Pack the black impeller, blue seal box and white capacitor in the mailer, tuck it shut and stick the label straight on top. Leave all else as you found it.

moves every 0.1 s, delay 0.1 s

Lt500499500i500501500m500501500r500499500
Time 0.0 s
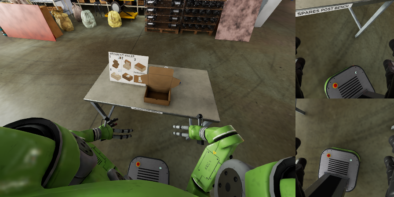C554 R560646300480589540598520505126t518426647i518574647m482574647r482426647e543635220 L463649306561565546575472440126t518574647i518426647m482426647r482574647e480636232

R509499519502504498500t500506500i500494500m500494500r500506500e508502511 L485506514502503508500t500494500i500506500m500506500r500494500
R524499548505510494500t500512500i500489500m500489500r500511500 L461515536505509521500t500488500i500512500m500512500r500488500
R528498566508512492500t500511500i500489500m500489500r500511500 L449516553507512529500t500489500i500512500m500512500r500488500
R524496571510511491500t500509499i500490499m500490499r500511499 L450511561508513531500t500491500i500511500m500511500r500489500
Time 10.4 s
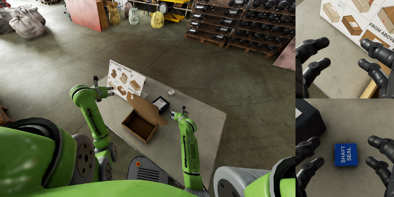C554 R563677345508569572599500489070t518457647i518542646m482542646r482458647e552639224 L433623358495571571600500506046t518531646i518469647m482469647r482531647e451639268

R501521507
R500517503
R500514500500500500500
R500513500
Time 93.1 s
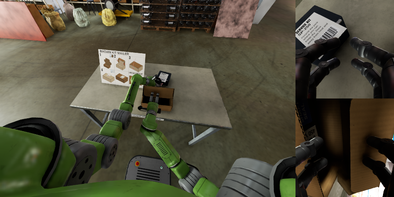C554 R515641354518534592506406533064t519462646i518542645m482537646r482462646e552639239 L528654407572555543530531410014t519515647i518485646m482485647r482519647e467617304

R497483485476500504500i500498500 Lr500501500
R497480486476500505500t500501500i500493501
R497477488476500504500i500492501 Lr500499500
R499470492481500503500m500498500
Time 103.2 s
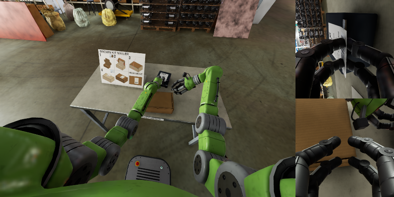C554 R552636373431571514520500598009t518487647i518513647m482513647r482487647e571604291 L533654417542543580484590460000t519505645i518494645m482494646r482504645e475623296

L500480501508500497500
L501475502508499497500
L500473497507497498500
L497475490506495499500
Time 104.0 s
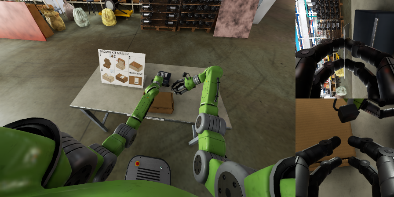C554 R552636372431571514520500598009t518487647i518513647m482513647r482487647e571604291 L532637409535525590491597476000t519504645i518494645m482495645r482504645e473628284

L491501450503495499500
R497500500 L491501450503495499500
R487501502 L491501450503495498500
R476502504500499500500 L491502449503496498500
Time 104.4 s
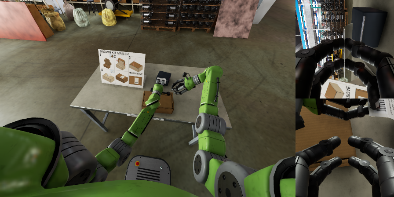C554 R552636373431571514520500598009t518487647i518513647m482513647r482487647e571604291 L528636389528521594494598480000t519504645i518494645m482495645r482504645e466635267

R470503504 L491502449503496499500
R472503504 L491502449503495499500
R483502502 L491502449503495499500
R494500500501499500500 L492502453503496499500
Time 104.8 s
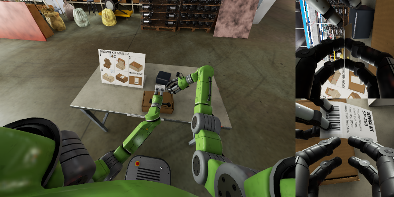C554 R541637375431571513519500598009t518487647i518513647m482513647r482487647e566606292 L524637367522517596497599484000t519504645i518494645m482495645r482504645e456638252

L495502471
Re500505502 L499501490e495499497
hold
hold
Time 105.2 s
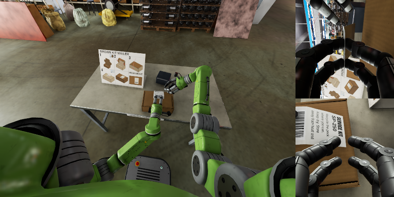C554 R539637375431571513518500598009t518487647i518513647m482513647r482487647e566607293 L522637354519514597498599486000t519504645i518494645m482495645r482504645e449638247

hold
L499499498
R499499499 L499504498498499500500
R497500499 L499513499495499500500
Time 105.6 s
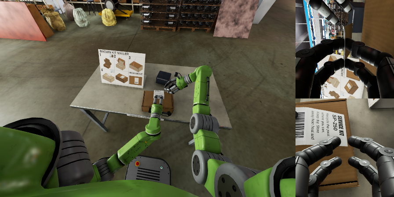C554 R539637375430571513518500598009t518487647i518513647m482513647r482487647e566607293 L522637354519514597498599486000t519504645i518494645m482495645r482504645e448638247

R489503500 L500516499492500501500
R477507501 L500514498489500501500
R469510501 L499510497487499501500r499467477
R467511501 L498506497486500501500
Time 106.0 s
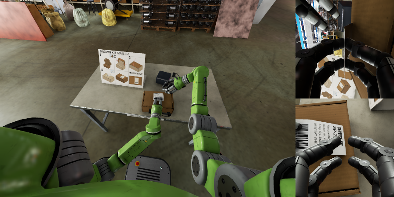C554 R534639376430571513518500598009t518487647i518513647m482513647r482487647e563608293 L521644354518525595497597475000t519504645i518494645m482495645r482504645e449638247

R472510501 L499504497486500501500
R481510500500500500500 L500503497488500501500
R490511500 L501502498491500501500t500487494i500519490m500521489r500482491
R497511500 L500501499t500501500i500501500m500501500r500499500
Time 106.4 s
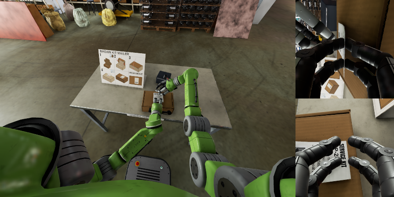C554 R523644376431571513518500598009t518487647i518513647m482513647r482487647e559611293 L522646353517543589496590457000t519504645i518494645m482494645r482504645e452636249

R500508499 L500499500i500499500m500499500r500501500
L500497501499500500500t500501500i500499500r500501500
L500496501t500502499i500498499m500499499r500502499
R500503499 L500496501i500498499m500498499r500502499
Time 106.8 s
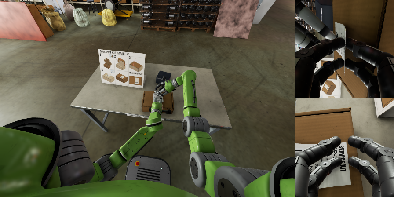C554 R522647377430571513518500598009t518487647i518513647m482513647r482488647e558612293 L522646353517547586496588453000t519506646i518492646m482492646r482506645e454635251

Rr500499500 L500497501499500500500t500510500i500491500m500490500r500510500
L500496501t500518501i500485501m500485501r500519501
L500496501t500526501i500481502m500481501r500526501
L500496501t500523500i500486501r500524500
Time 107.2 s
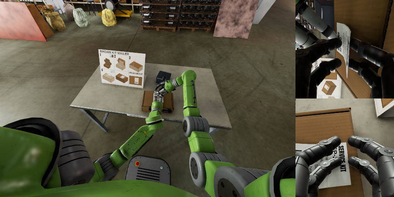C554 R522647377430571513518500598010t518487647i518513647m482513647r482487646e558612293 L522645354517548586496587452015t519516645i518485645m482485646r482515645e454635251

L500497500499500500500t500516499r500519499
L500498499r500515499
L500499499t500497500i500508499m500508499r500497500
L500499499499500500500t500482498i500522493m500522493r500479496
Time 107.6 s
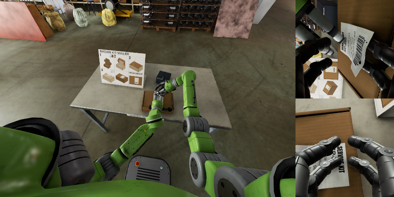C554 R522647377430571513518500598010t518487647i518513647m482512646r482487646e558612292 L522643354517549585496587451051t518539645i518472646m482471647r482533645e455634252

Rr500500501 L500498500t500470493i500535485m500535485r500463488
Rm500501501 L500498500t500472491i500533483m500533483r500463484
Lt500490497i500512495m500512495r500483493
Rm500501500r500502500 Lt500498502i500500504m500503502r500492500
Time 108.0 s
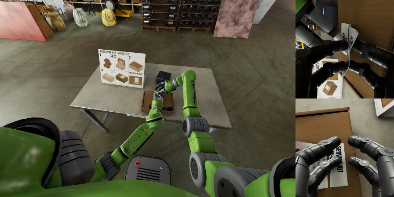C554 R522647377430571513518500598010t518487647i518513647m482513647r482485647e558612292 L522643355517550585495587450000t518514640i518501636m482498637r482510640e456634252

Lt500503504i500496506m500499505r500498502
Rr500502500 L500498499t500501501i500498502m500500501r500499500
L500498500501500500500t500499497i500502496m500501497r500500498
Rr500502500 L500498500502500500500t500499497i500502496m500501496r500501498
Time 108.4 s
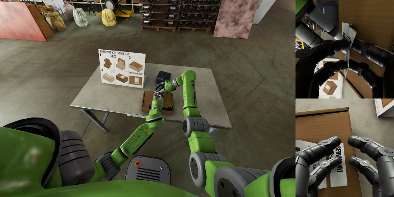C554 R522647377430571513518500598010t518487647i518513647m482513647r482486647e558612293 L522643355517550585496587450000t518514643i518498640m482497641r482510643e456634253

L500498499503500500500t500501498i500500497m500500497r500501498
Rr500503499 Lt500502499i500499499m500498499r500501499
Lt500502500i500498500m500497500r500501499
L499499499t500513503i500481506m500483505r500512502
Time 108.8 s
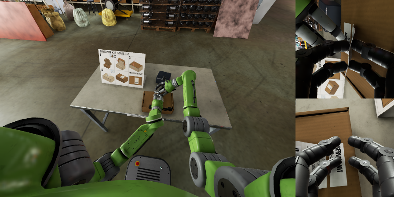C554 R522647377430571513518500598010t518487647i518513647m482513647r482486647e558612292 L522642355517547587496588453001t518516641i518499636m482497637r482513642e455635252

Lt500524505i500471509m500473508r500524504
Rm500499500 Lt500534504i500466508m500468508r500534504
L500500499t500537501i500469505m500470505r500539501
Lt500534497i500475502m500476502r500536497
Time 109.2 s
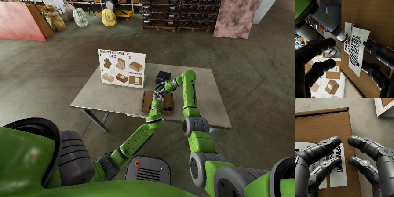C554 R522647377430571513518500598010t518487647i518513647m482513647r482487647e558612293 L522642355517547587496588453049t518539646i518474645m482473645r482534645e455635252

Lt500527495m500485500r500528495
Lt500524495r500523495
Lr500520496
Rr500499500 Li500498500m500498500
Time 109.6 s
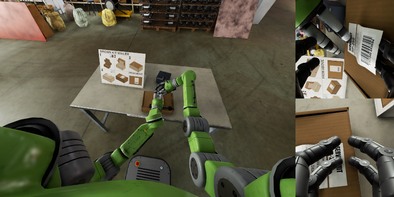C554 R522647377430571513518500598010t518487647i518513647m482513646r482489646e558612293 L522640355518546587496589454091t518556646i518450647m482450647r482555646e456634252

Lt501519496r500517497
Rm500500501 L499509495r500516497
L498506488497500501500t500499500i500505500m500506500r500498501
Rm500501501 L497503480496500501500t500490501i500512500m500513500r500487501
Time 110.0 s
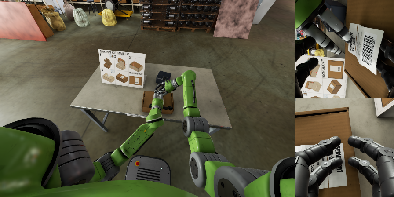C554 R522647377430571513518499598010t518487647i518513647m482512646r482488646e558612293 L522639355517546587496589454094t518558646i518448647m482448647r482556646e456634252

L497499477495500501500t500483500i500520499m500520499r500477500
R500502498 L498494480496500501500t500484500i500517499m500517499r500481500
L499495489t500492500r500488499
Rm500502501 Lt500494499i500504499m500504499
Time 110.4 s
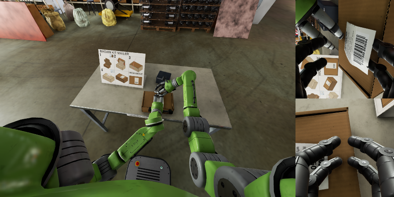C554 R522647377430571513518499598010t518487647i518513647m482512647r482488646e558612292 L521639347517551584495586449062t518543646i518465646m482466646r482538647e452633250

Lt500492499i500504499m500504499r500496499
Rm500503501 Li500502500m500502500r500498500
Lt500496500
Lt500498501m500501501r500498501
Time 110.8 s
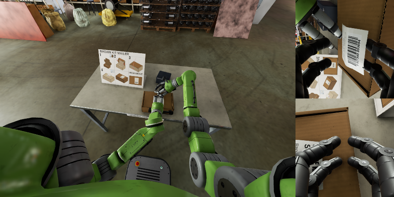C554 R522647377430571513518499598010t518487647i518513647m482512646r482488646e558612292 L521639346517552584495586449047t518534646i518471645m482471645r482532646e452633250

L500500498
hold
Lt500499500i500501500
Rm500504501
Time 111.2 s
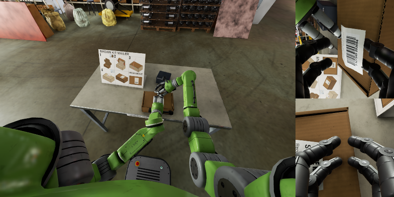C554 R522647377430571513518499598010t518487647i518513647m482512646r482488646e558612292 L521639346517552584495586449045t518532647i518471646m482472646r482530647e452633250

hold
hold
R501495500499501499500t500498499i500502500m500506501r500497500 Li500499500
R503485501498503499500m500507501
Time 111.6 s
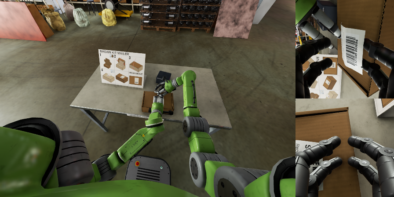C554 R522647377430571513518500598010t518487647i518513647m482512646r482488646e558612292 L521639346517552584495586449044t518531646i518471646m482472646r482530647e452633250

R503482501496508497500t500498500i500502500m500503501
R502487498493514495500m500499500 L500499499
R499493496492518493500m500497499
R499495496491519492500
